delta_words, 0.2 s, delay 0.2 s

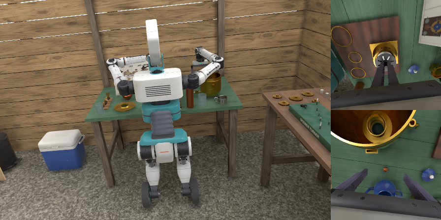R 243 783 2149, 0 100 0, -100 0 -1, 128. L -113 756 1990, 26 97 0, -1 0 100, 11. Base. Camera 1619, -4 45 89, 100 10 0

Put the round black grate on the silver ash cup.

R up 1 L right 3 down 3 near 1 tipaway 0 close 4 B500500500
